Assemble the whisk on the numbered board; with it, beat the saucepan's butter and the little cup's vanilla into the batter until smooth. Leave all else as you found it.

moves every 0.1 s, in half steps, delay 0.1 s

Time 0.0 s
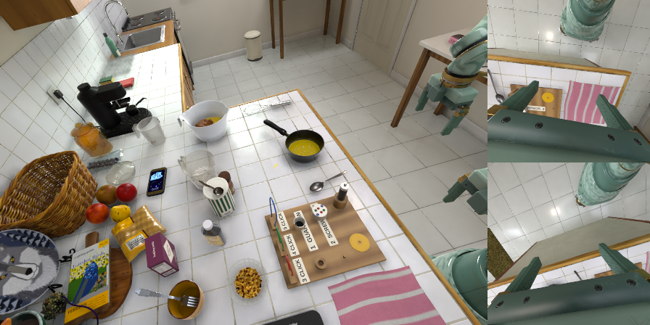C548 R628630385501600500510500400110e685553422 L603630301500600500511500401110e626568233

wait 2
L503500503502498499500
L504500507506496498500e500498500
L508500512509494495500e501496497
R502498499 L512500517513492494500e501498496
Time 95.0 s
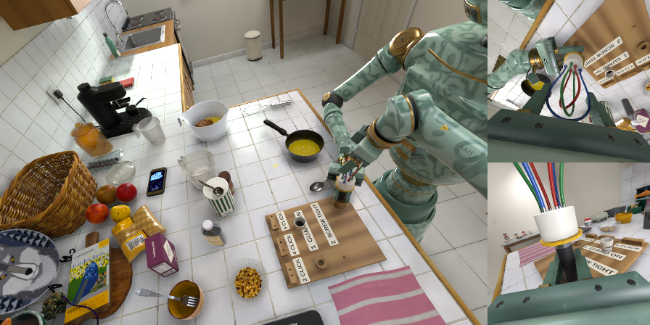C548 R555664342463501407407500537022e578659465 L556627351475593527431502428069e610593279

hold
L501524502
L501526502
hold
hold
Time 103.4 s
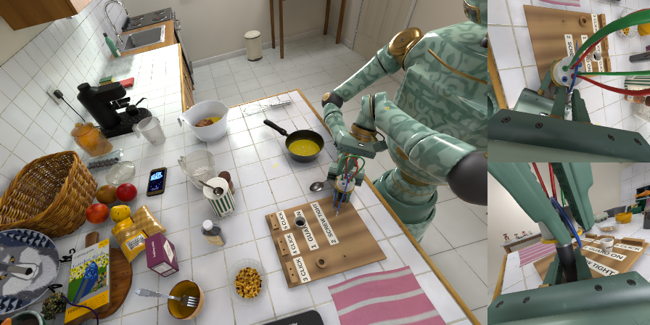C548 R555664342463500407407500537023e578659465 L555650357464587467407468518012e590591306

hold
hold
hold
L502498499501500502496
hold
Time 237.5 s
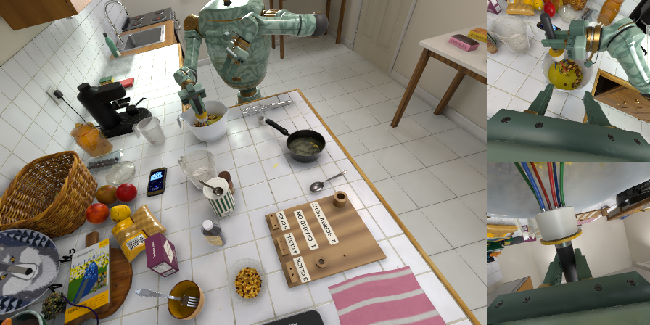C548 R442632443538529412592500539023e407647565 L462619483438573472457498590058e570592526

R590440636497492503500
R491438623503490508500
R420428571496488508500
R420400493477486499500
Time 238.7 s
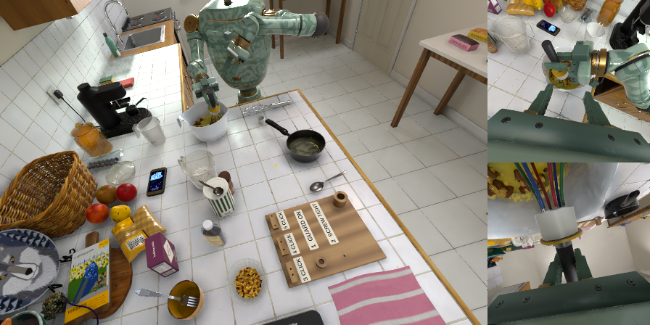C548 R441636459535541416592500538023e408656571 L463618484438573472458498591058e570592526

R440376448462488494500
R533364441451490487500
R624374480449492487500
R652406550465494497500
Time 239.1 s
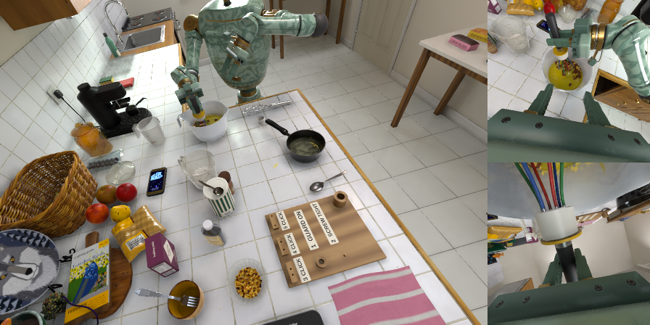C548 R438632443538529412592500540023e408647565 L462619483438573472457498590058e570592526

R630432617488494502500e534502499
R547438634502492506500e476502504
R450436608503490508500
R410418541489488504500
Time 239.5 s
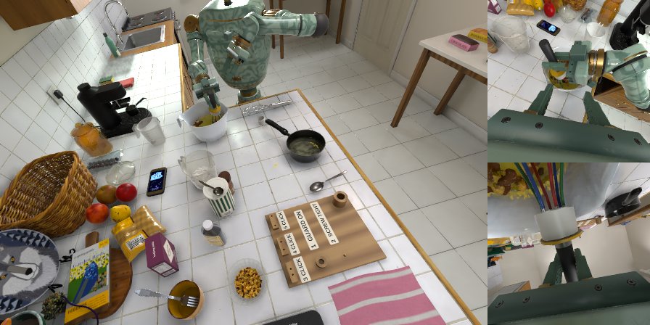C548 R443636458535540415592499538023e408655571 L463618484438573472458498591058e570592526

R429386465467488496500
R507368439454488488500
R604372465451490487500
R652396527463492496500
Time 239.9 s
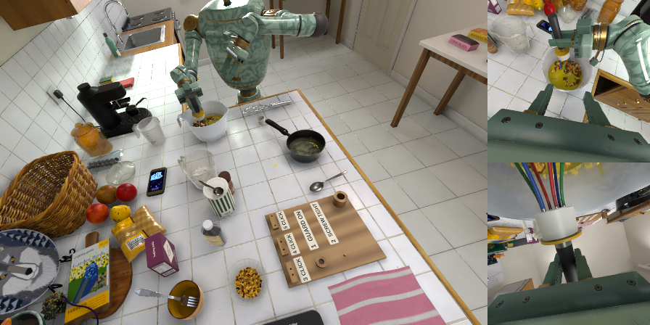C548 R435632443539530413591499540023e405647565 L462619483438573472457498590058e570592526

R639424601482494502500
R580440638497494503500e506512506
R483436620502492506500e441490499
R418426563496488506500e409456480
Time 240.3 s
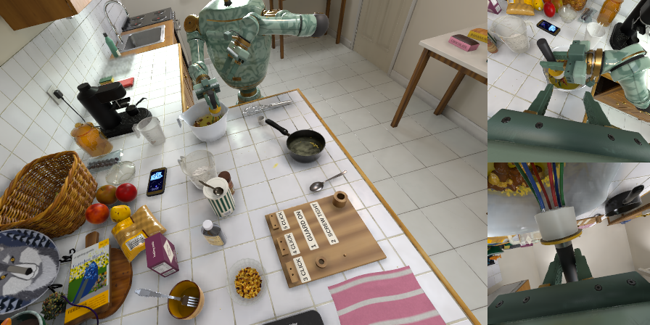C548 R445636458535538414593500538023e409655570 L463618484438573472458498591058e570592526

R419398485477486499500e432418453
R476372441458488489500
R578370455451490485500
R647388506455492492500
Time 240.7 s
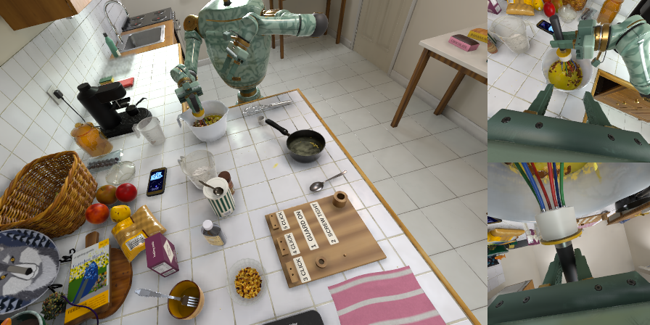C548 R434632444539531413592499540023e404647565 L462619483438573472457498590058e570592526

R649418579475494500500
R603436630495494504500
R507438628503492508500
R425432586500490506500
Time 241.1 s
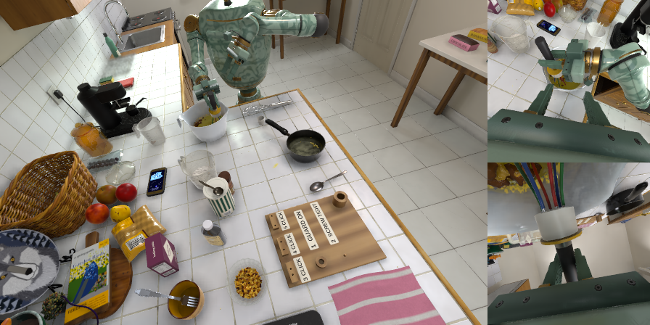C548 R447635457535538414593500538023e412655570 L463618484438573472458498591058e570592526

R410408509482488502500
R444376447462488494500
R533366442452490489500
R624374480449492487500
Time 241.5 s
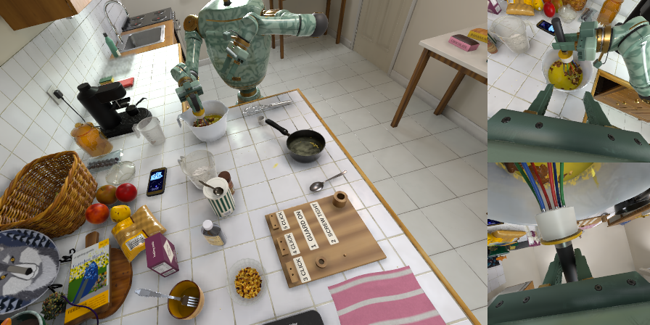C548 R431632445538533414592499540023e403647566 L462619483438573472457498590058e570592526

R654404552465494497500
R632432618488494502500e538506500
R550442635502492506500e482504504
R450434608503490508500e430482494
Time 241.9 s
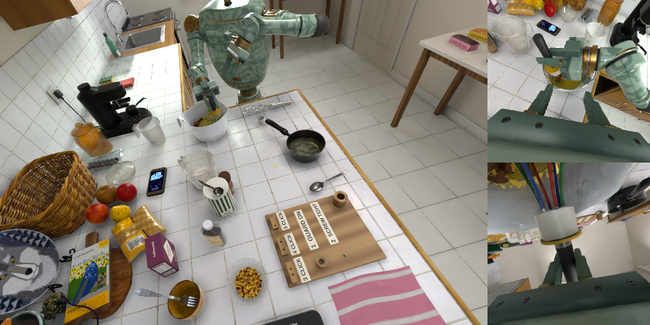C548 R448635455535536413593500537023e413655570 L463618484438573472458498591058e570592526

R410418539489488504500e419448472
R427386463467486496500e443408443
R502368438454488488500e496398432
R602370464451492487500e552418440
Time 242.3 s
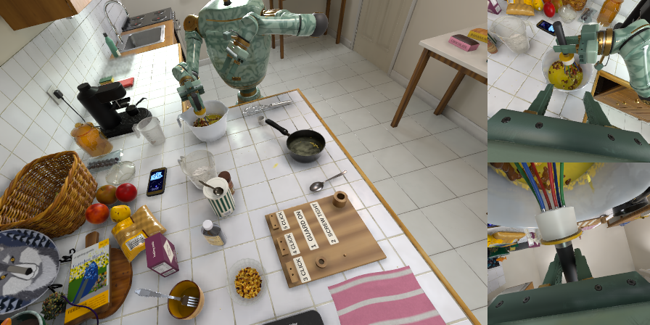C548 R431632447539534414591498541023e403648566 L462618483438573472457498590058e570592526

R652394527461494496500e575458464
R639424599482494502500e555498494
R583436628497492503500e501502502
R495426592497490505500e446470482
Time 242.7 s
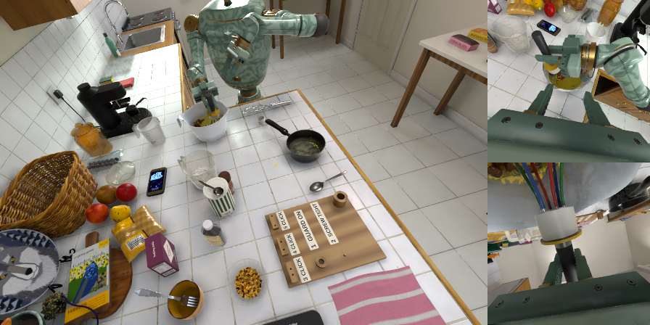C548 R449635453536535413592500538023e414654569 L463618484438573472458498591058e570592526

R444422548494488506500e428444467
R463418529489488504500
R506416532
hold
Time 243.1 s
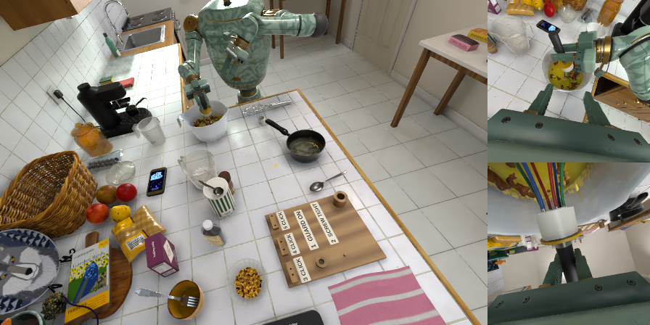C548 R438636455536542417592499539023e404651568 L462619483438573472458498591058e570592526

hold
hold
hold
hold
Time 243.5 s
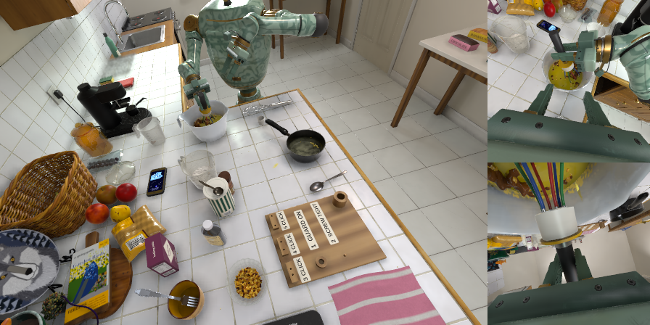C548 R438635455535542417592500539023e404651568 L462619483438573472458498591058e570592526

R532416533
R532408532477490499500
R534394531474490498500
R537374528472490499500
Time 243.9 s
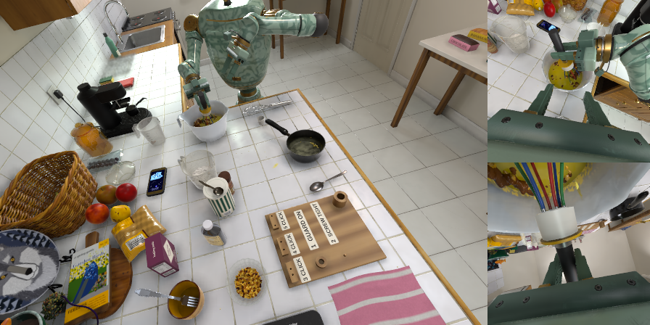C548 R438633454536541416592500539023e404651568 L462618483438573472458498591058e570592526

R539358527472490497500
R541352527472490497500
R539354529470490498500
R538366532
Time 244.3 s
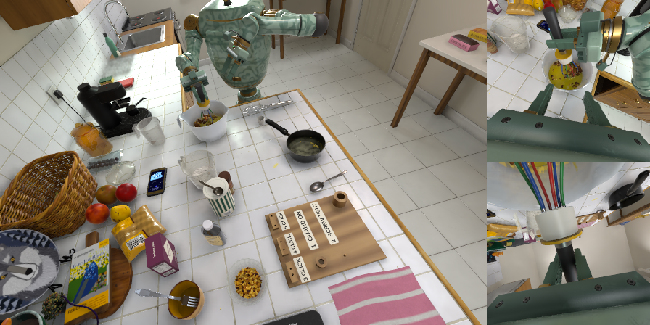C548 R439620452536536414592501539023e405644563 L462618483438573472457498590058e570592526

R535382537474492498500
R533382542
R532384546
R534420545
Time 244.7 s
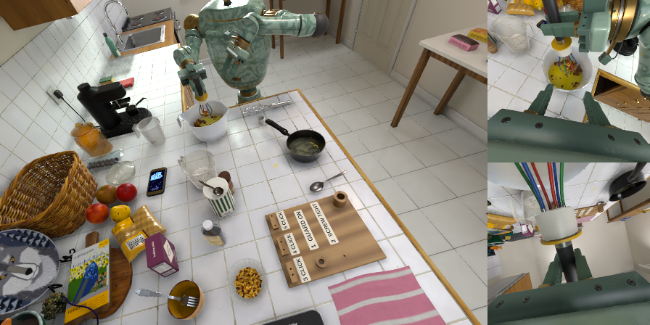C548 R440612451536534413592501539023e406639561 L462618483438573472457498591058e570592526

R534460545
R530436545
R530386547
R534400545
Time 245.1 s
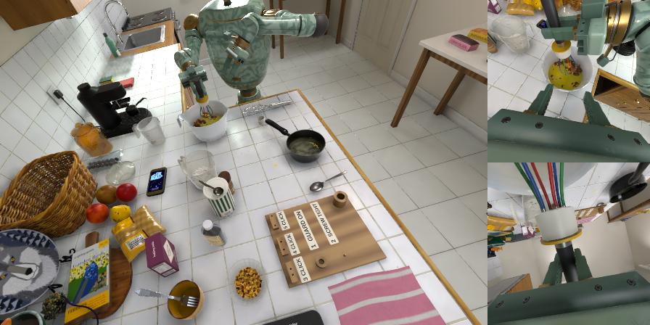C548 R439614451536534413592501538023e406640561 L462619483438573472458498591058e570592526

R536448545
R532434544
R530386547
R535400547
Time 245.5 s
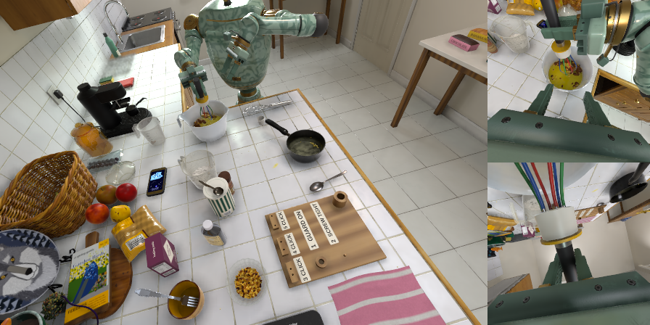C548 R439614450536534413592501538023e406640561 L462619483438573472458498591058e570592526

R537452547
R532454544
R529416543
R532398546
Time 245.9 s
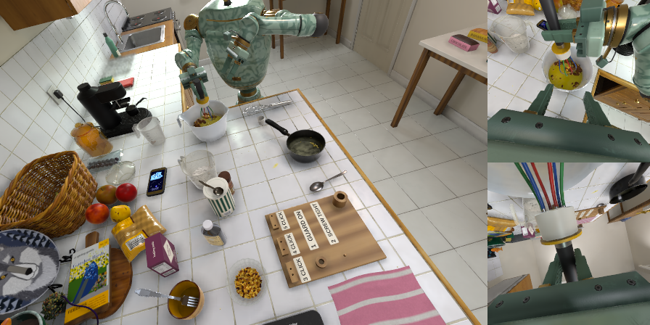C548 R439617450536534413592501538023e405642562 L462619483438573472458498591058e570592526

hold
hold
R534418544
hold
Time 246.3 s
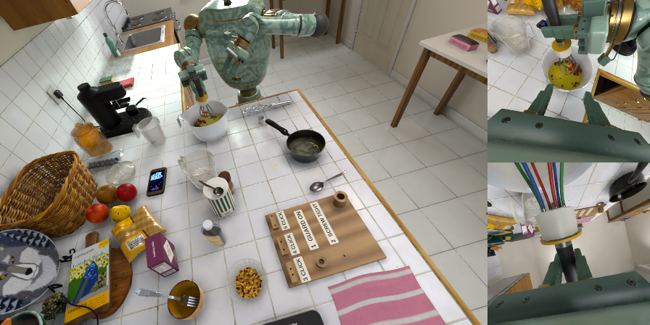C548 R440616451536534413592501538023e405641562 L462618483438573472457498591058e570592526

hold
hold
hold
hold
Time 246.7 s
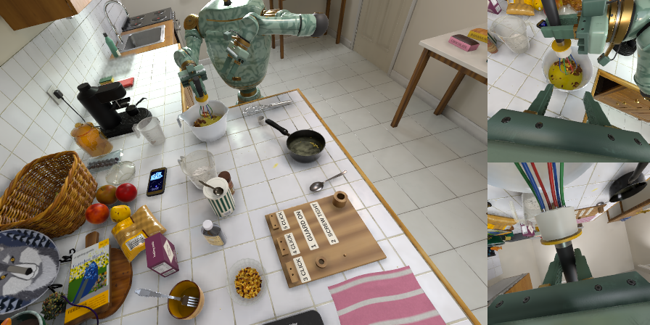C548 R440616451536534413592501538023e405641562 L462618483438573472458498591058e570592526

hold
hold
hold
hold
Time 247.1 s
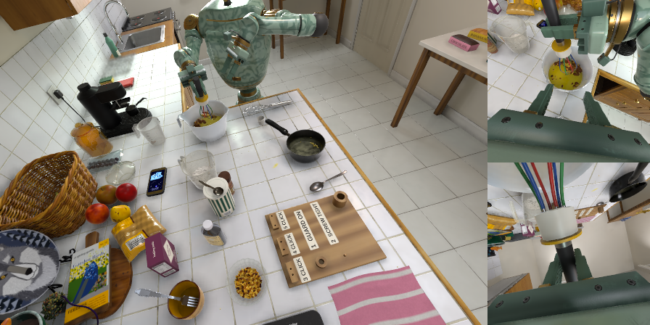C548 R440616451536534413592501538023e405641562 L462618483438573472458498591058e570592526

hold
hold
hold
hold
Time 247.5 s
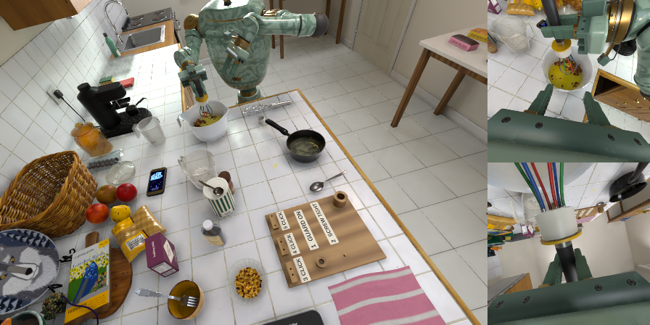C548 R440616451536534413592501538023e405641562 L462618483438573472458498591058e570592526

hold
hold
hold
hold
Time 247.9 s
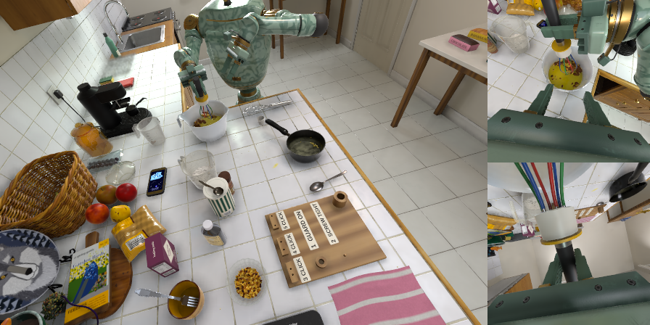C548 R440616451536534413592501538023e405641562 L462618483438573472458498591058e570592526

hold
hold
hold
hold
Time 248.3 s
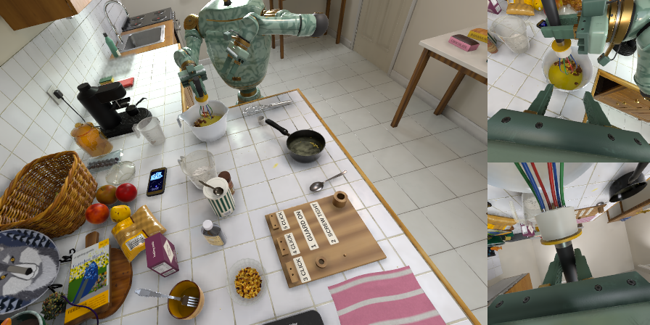C548 R440616451536534413592501538023e405641562 L462618483438573472458498591058e570592526

hold
hold
hold
hold
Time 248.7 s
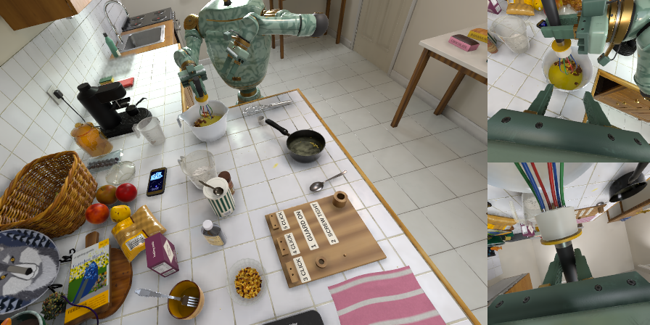C548 R440616451536534413592501538023e405641562 L462618483438573472458498591058e570592526

R523416543480492490500
R507416540483494480500
R482418534487500466500
R461416530489504453500
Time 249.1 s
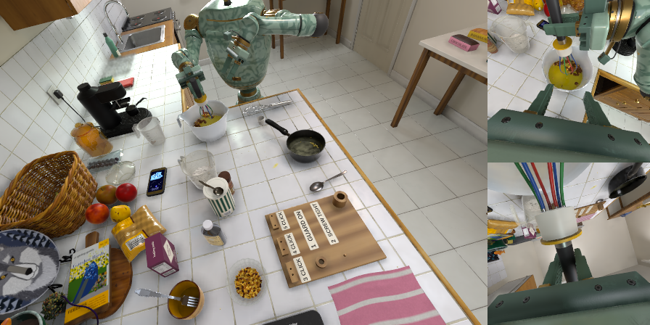C548 R434617449537533413593488535023e404642562 L463618483438573472458498591058e570592526

R451418529492508444500
R446416529492510439500
R443422532492510437500
R444424534489512436500
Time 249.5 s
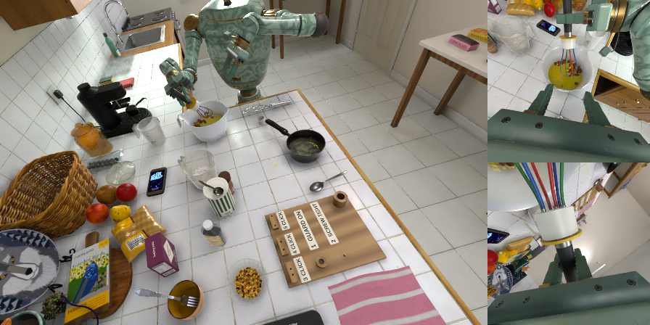C548 R417622446539528412582447519023e401646565 L463618483438573472457498590058e570592526

R447422537489512436500
R449416538489512436500
R453410541489512436500
R459400541486512439500
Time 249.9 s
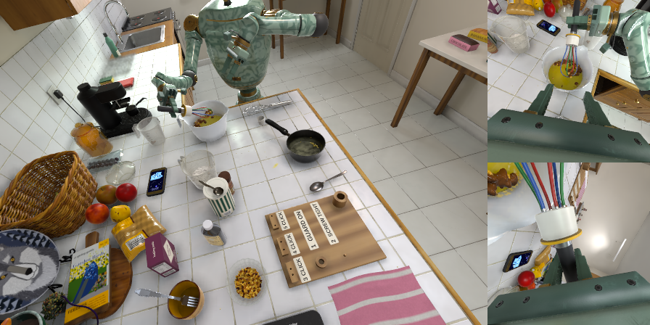C548 R404632445539523411556417503023e399649568 L462618483438573472457498590058e570592526

R472386541482510453500
R484366541477508470500
R498320543472504486500
R506288544
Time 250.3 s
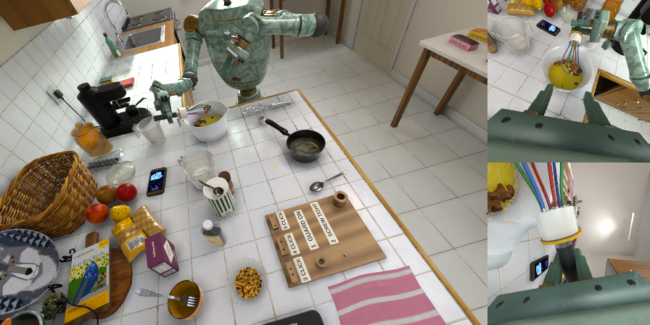C548 R397636446539520410527404490023e398652570 L462619483438573472457498590058e570592526

R510334541
R509398539
R510376541
R510314543
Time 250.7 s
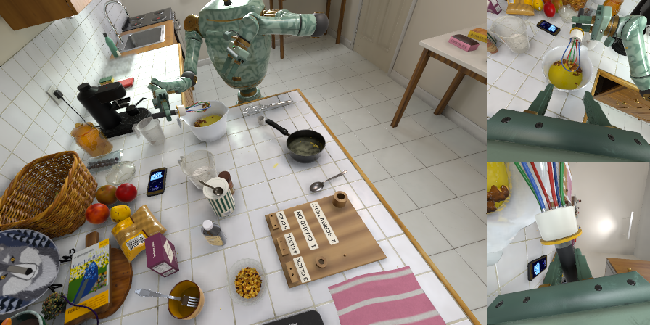C548 R397635446539520410527404491023e398652570 L462619483438573472457498591058e570592526

R510334543
R510396541
R510376541
R512316542468500498500
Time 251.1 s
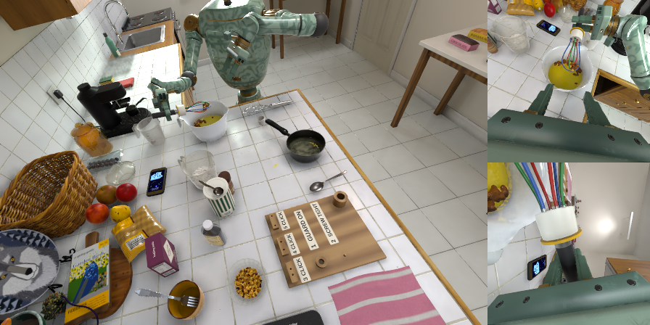C548 R397635446539520410527404491023e398652570 L462619483438573472457498590058e570592526

R512336542
R511402540
R509404539
R509360539
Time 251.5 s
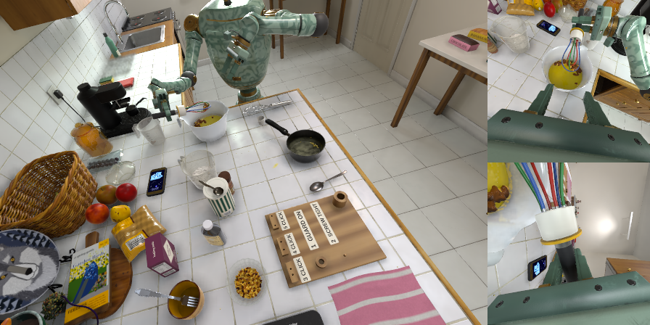C548 R397637446539520410527404491023e397651570 L463618484438573472457498590058e570592526

R510336541
hold
hold
hold
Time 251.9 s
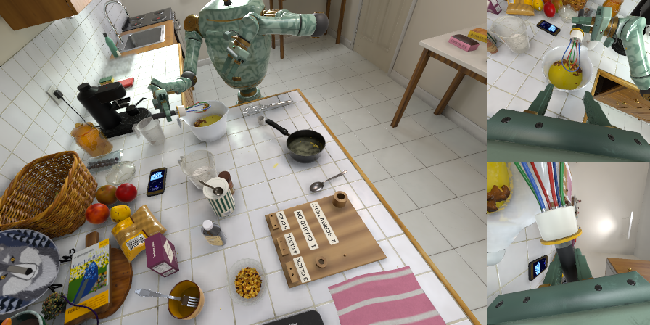C548 R397635446539520410528404491023e397652570 L462618483438573472457498591058e570592526

hold
R511352540
hold
hold
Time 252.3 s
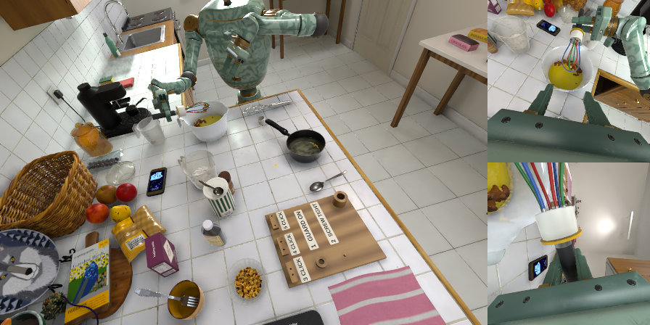C548 R397635446539520410528404491023e397652570 L462618483438573472458498591058e570592526

hold
hold
hold
hold
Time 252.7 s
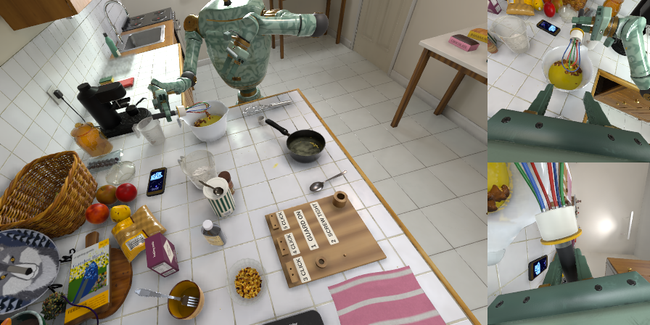C548 R397635446539520410528404491023e397652570 L462618483438573472457498591058e570592526

hold
hold
hold
hold
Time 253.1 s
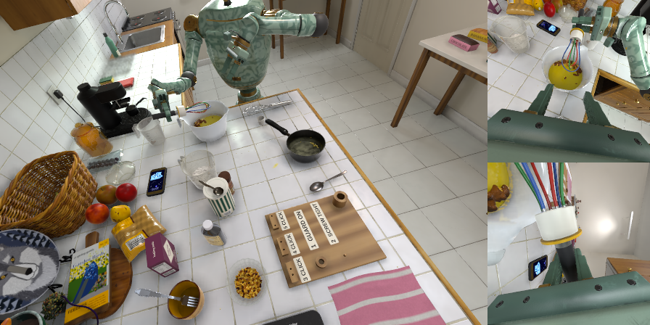C548 R397635446539520410528404491023e397652570 L462618483438573472457498591058e570592526

hold
hold
L494510546504500501500
L501518546514488504500
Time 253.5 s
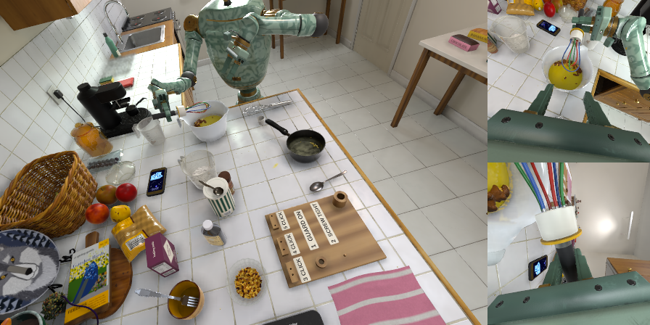C548 R397635446539520410528404491023e397651570 L463619483438573472455496589058e570592526

L508528544527468510500
R513352540467500503500 L516536541537450517500
R523346539463498515500 L520542542545438521500
R541338539458494531500e504434454 L522546541549434521500
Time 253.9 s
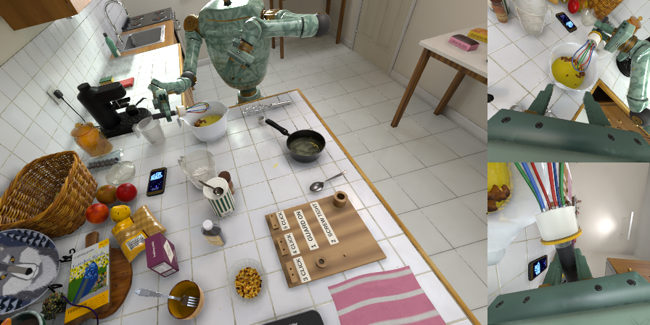C548 R397635446539520410532405492023e397651570 L467625483441573466427469560058e574593528

R566326539452490552500 L522546541549432521500
R589316540448484570500 L522546541549432521500
R602308546444480580500 L522546541546432525500
R613306555446476577500 L522546541545430527500
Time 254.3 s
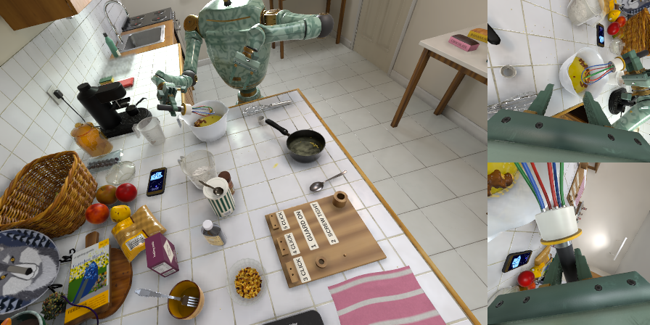C548 R410625445538526411571430510023e400647566 L474634482448576461418443498058e577596530

R622308561449474570500 L522544539544428530500
R628314567452474565500 L521544537542428532500
R631326570454472564500e527408453 L521544537541428533500e468520473
R633344576456470565500e530414458 L519544538541428533500
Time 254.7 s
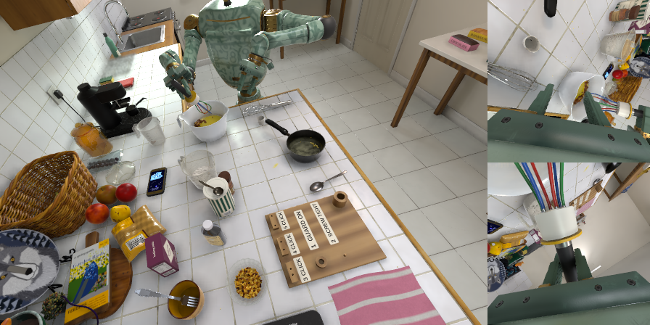C548 R429608448537531413592476531023e402638560 L481643481454577455453436439058e581599533

R631380583455470566500e525440473 L519544538539428533500
R625420591450470572500e516470486 L518544536537428536500
R622462600449468574500 L518542534534428539500
R620492605449466574500 L520542533533428542500
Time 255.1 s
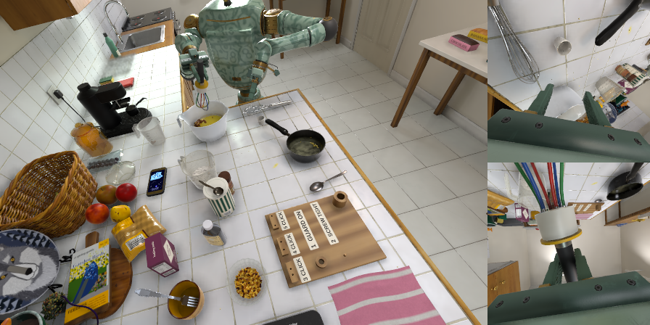C548 R450603457535531412584531545023e406636559 L488652480461578450515452414058e583603535

R610520602448466578500 L520542533531428542500
R598542596449468580500 L519542532531426542500
R580566587450472582500 L515540531529430541500
R564582578452474584500 L513536532525436536500
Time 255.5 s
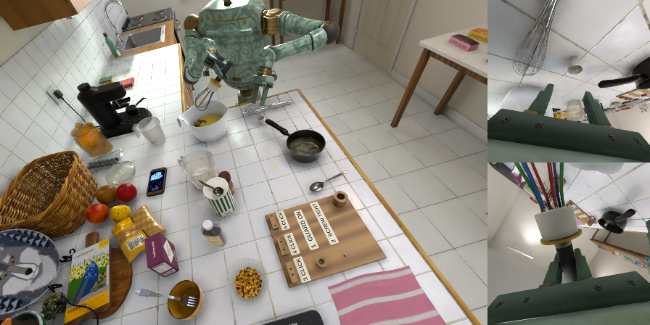C548 R466617471536523410543582538023e403646564 L495660479468578446572482433058e586608537

R546582567453476585500 L506528532520452527500
R527568556451478588500 L500518532515472520500
R503534541450480591500 L492508532508490510500
R481500525451482592500
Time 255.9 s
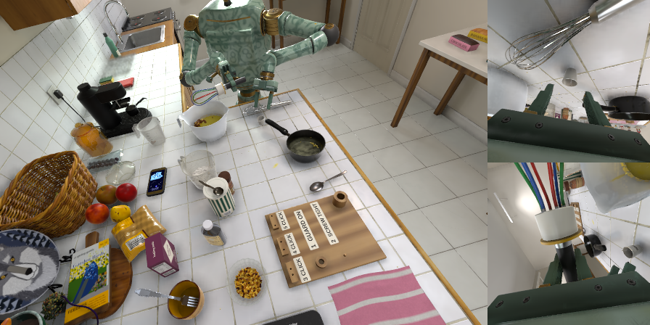C548 R470632479537515408481598509023e393649569 L499665479473579445590500456058e587610538

R463474510449484593500
R450460502448486591500
R439454493448488589500
R432452487449488587500
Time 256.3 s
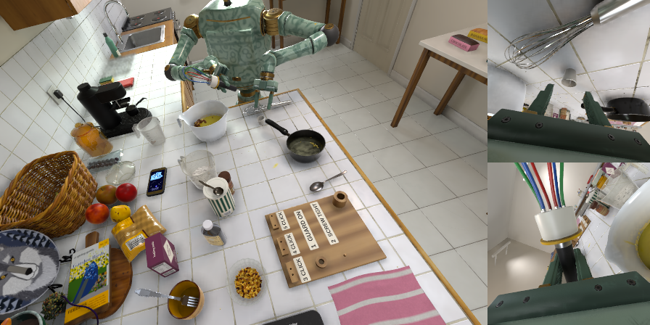C548 R457628475538507408427564475023e375630568 L498665479473579444590500456058e586610538

R434452484451490582500
R444452489455488572500
R472460503463488554500
R500468519474488536500
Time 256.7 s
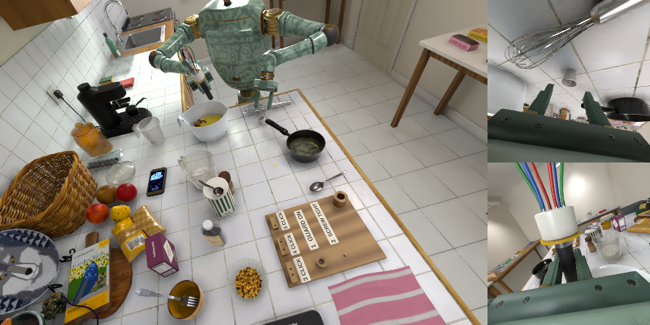C548 R437622465538501408408510462023e363614572 L498665479474579444590500456058e586610538

R528476533487488517500
R545482540
hold
hold
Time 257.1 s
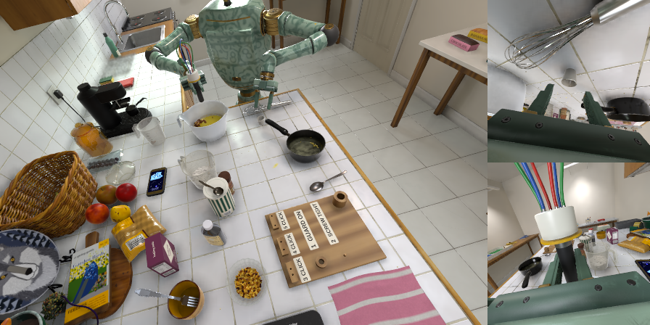C548 R434621464539501408408500461023e362611573 L498665479474579444590500456058e586610538

hold
hold
R553482545
hold
